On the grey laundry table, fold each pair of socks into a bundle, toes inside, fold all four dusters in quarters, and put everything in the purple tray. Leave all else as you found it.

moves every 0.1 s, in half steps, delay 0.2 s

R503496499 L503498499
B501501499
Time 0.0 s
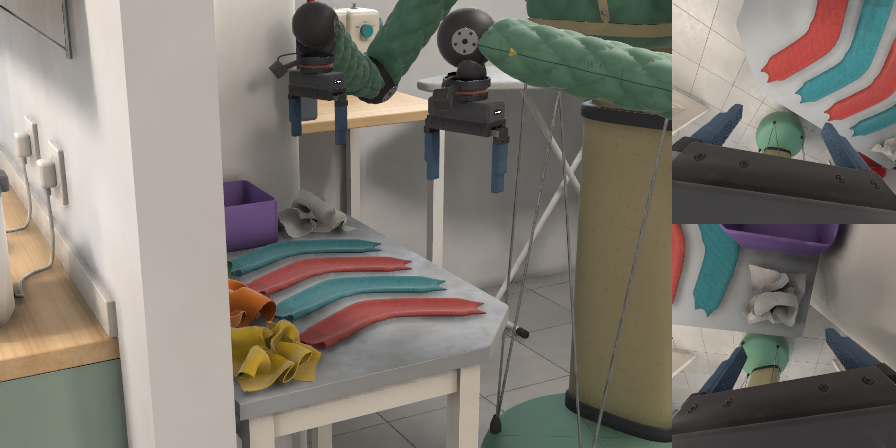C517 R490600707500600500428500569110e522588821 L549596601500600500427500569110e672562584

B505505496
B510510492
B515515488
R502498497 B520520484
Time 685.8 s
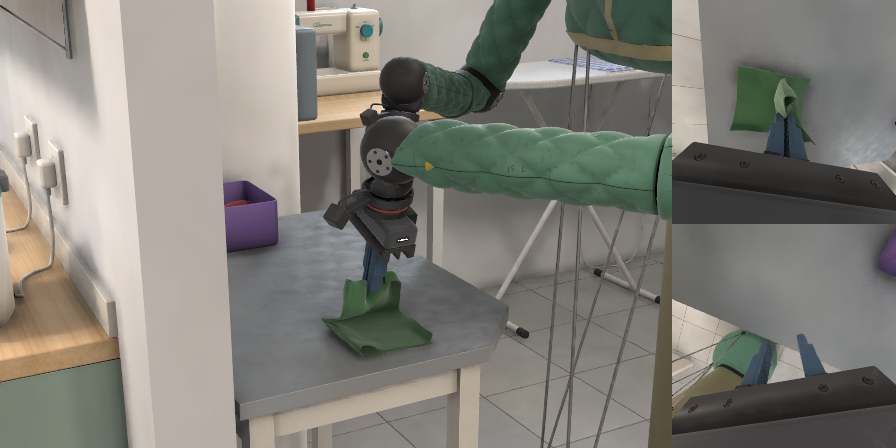C517 R523620664487596476412499548037e580589792 L513623565487595527458470586003e633561494

L513524474518500509500
L513524478518500509500
L511520482518500511500
L510518486518500511500
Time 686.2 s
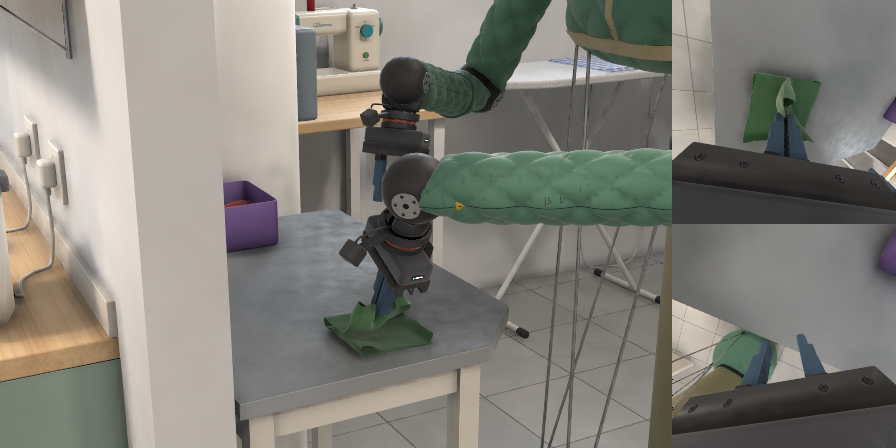C517 R523620664486596476412499548037e580589792 L516629558480589541461454580003e643560492

L508512488518500509500
hold
L502500500504500502500
hold
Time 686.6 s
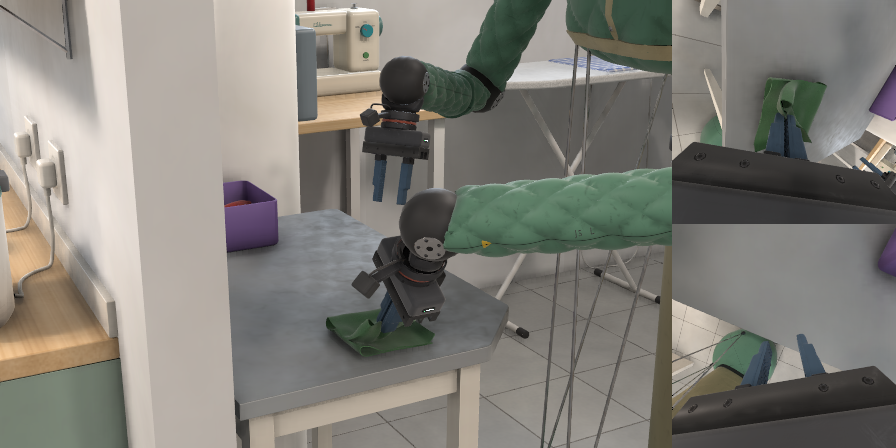C517 R523620664486596476412499548037e580589792 L518633555474581552464442573003e650560492

hold
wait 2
L502496504
L502496506
hold
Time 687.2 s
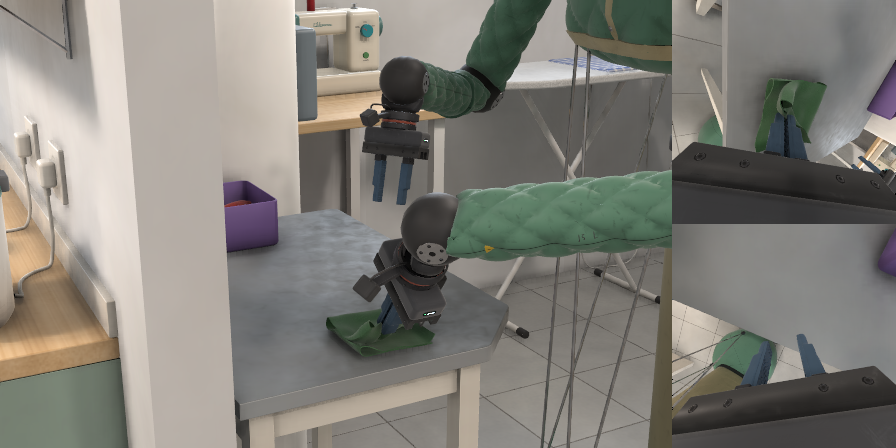C517 R523620664487596476412499548037e580589792 L517633555474581553465441572003e650560492

hold
hold
L502498502
L502500502500500500507
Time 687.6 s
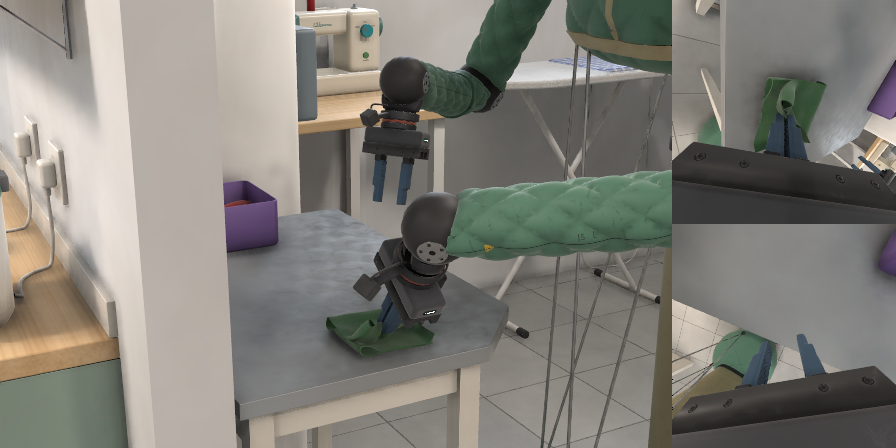C517 R523620664487596476412499548037e580589791 L517633555474581553464441572003e650560492

L502500500
L502500500
L502498500500500500497
hold
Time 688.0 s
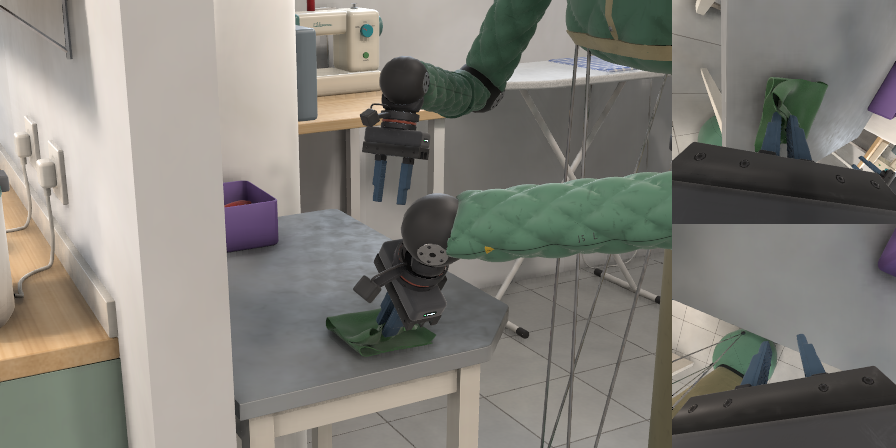C517 R523620664486596476412499548037e580589791 L518634555474581553464441572010e650560492

L500496502
L500496502498500500506
hold
hold
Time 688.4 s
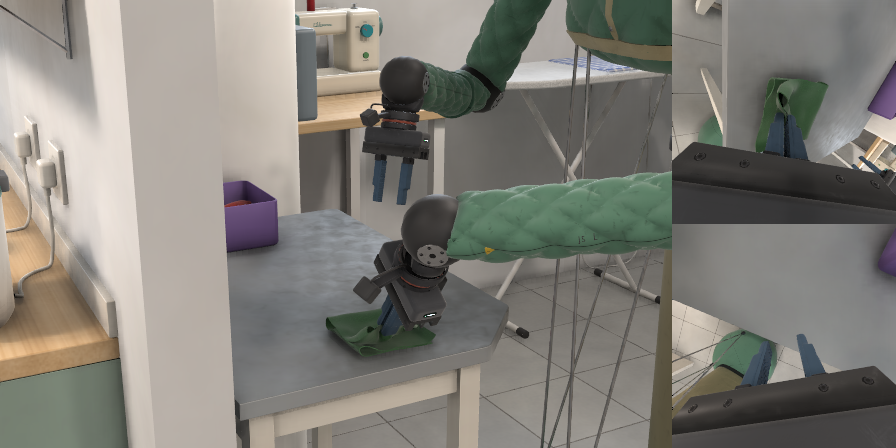C517 R523620664486596476412499548037e580589792 L517634555474581553464441572004e650560492

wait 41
L502498502500500500509
hold
hold
hold
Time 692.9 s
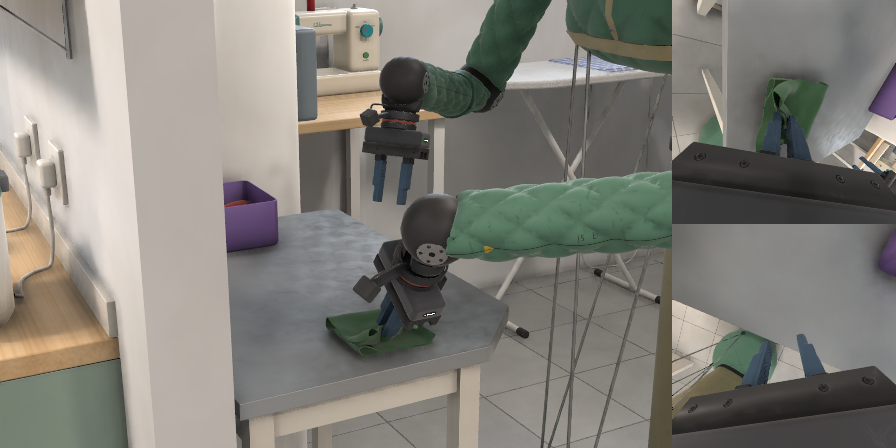C517 R523620664487596476412499548037e580589792 L518634555474581553464441573009e650560492

hold
hold
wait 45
L504496496
L508496488
